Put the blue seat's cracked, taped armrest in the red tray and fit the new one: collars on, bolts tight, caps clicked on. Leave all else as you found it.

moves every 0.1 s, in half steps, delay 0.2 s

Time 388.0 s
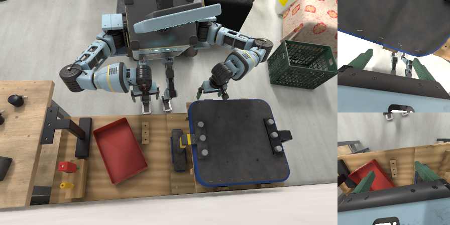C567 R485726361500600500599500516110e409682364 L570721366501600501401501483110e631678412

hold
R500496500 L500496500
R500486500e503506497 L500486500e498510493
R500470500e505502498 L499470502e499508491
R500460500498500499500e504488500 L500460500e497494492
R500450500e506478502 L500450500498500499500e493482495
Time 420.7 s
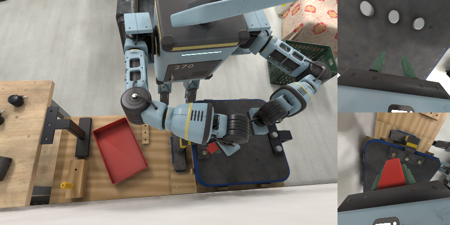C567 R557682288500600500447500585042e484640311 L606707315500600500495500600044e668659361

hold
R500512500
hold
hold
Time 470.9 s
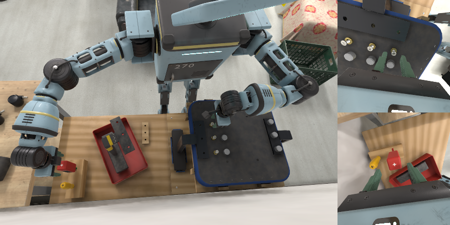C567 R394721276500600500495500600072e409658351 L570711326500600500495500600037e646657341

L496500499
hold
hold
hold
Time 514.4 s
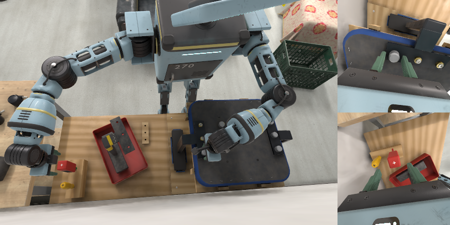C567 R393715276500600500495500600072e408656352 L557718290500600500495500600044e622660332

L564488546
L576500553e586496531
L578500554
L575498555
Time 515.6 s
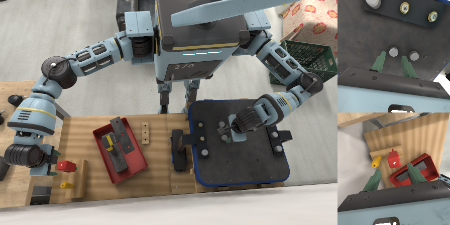C567 R393716276500600500495500600072e408656352 L584711309500600500495500600044e652658345

L501544498
L499542497
L500526500
L500508500
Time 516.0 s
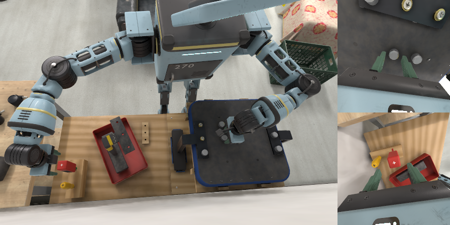C567 R393715276500600500495500600072e408656352 L584717309500600500495500600044e652661345

hold
L500502500500500500460
L500500500500500500460
L500500500500500500462
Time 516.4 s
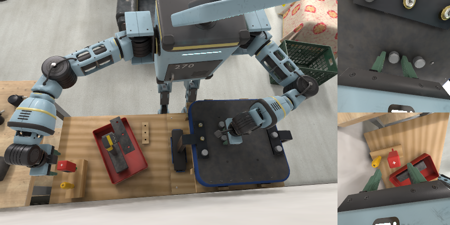C567 R393715276500600500495500600072e408656352 L584721308500600500495500600044e652663346

hold
L500496500
L496476500e497480497
L486456499
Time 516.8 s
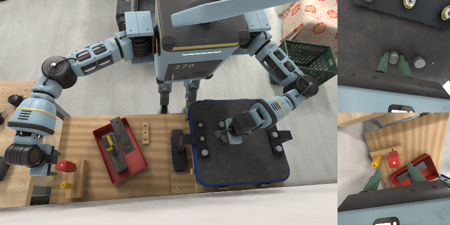C567 R393715276500600500495500600072e408656352 L584721308500600500495500600027e652663346

L460456499
L434470498
L420478495
L416484495
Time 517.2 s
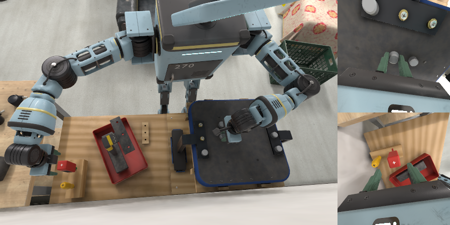C567 R393715276500600500495500600072e408656352 L578713308500600500495500600027e649659343

L417486498
L423488498
L451492498e458490486
hold
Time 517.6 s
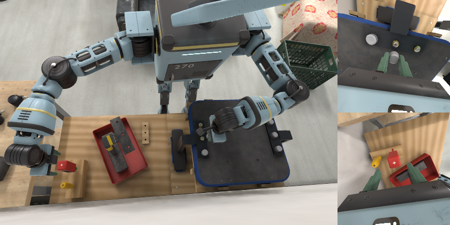C567 R393715276500600500495500600072e408656352 L560709308500600500495500600027e634657336

hold
hold
L500500500
hold
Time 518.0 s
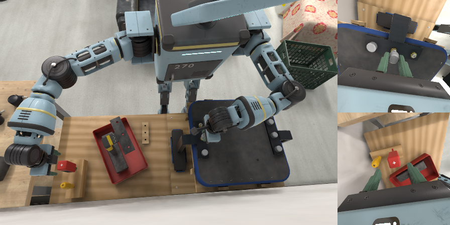C567 R393715276500600500495500600072e408656352 L556709307500600500495500600027e629656334

L500510500
L500526500
L500536500
L500534500
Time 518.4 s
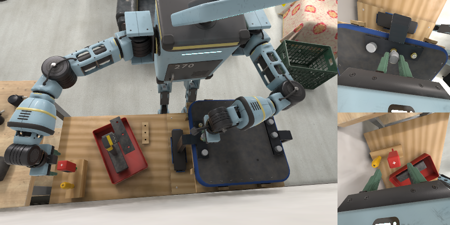C567 R393715276500600500495500600072e408656352 L556710307500600500495500600027e629656334

L501528498
L501522498
L500520500
L500520500
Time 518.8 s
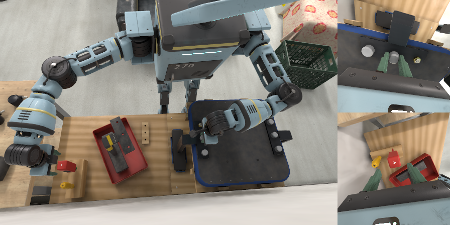C567 R393715276500600500495500600072e408656352 L556717307500600500495500600027e629660334

L500516500
hold
L498508499
L498498499
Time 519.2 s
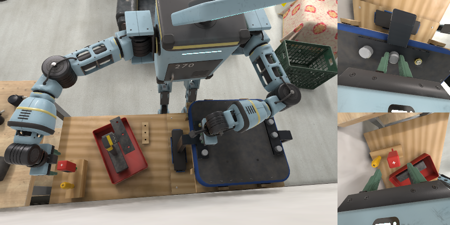C567 R393715277500600500495500600072e408656352 L556719307500600500495500600027e629662334

L498494499
L498492499
hold
hold
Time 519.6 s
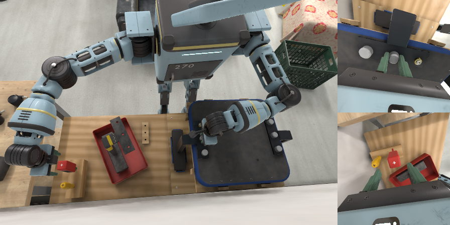C567 R393715276500600500495500600072e408656352 L556719307500600500495500600027e629662334

hold
hold
L498492499500500500517
hold
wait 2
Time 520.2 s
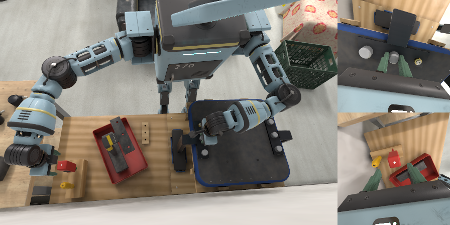C567 R393715276500600500495500600072e408656352 L556719307500600500495500600031e629662334

L506490502
L512464507
L530456522e534472511
L553476540e560482521
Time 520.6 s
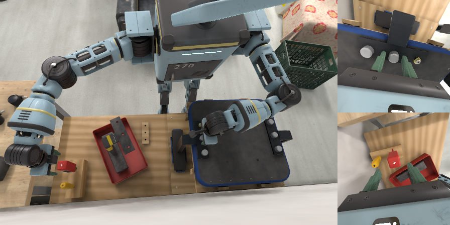C567 R393716276500600500495500600072e408656352 L556717307500600500495500600044e629661334

L572494552500500500500e578494532
L578502554
L576498553
L575500555
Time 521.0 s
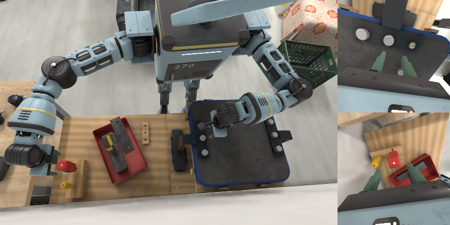C567 R393716276500600500495500600072e408656352 L567711315500600500495500600044e641657339

L559500542
L529500520
L505500504
hold
